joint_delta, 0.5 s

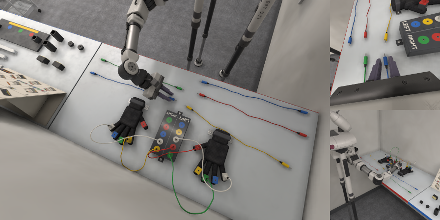R joints 77 73 -95 102 120 -77 100, 658 -37 880, -13 73 -67, 99 17 -1, 21. Torso joints 675. Base. Camera 873 119 1534, -21 -21 -95, -50 86 -7

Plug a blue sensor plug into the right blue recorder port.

R497495484498495514494500 T499
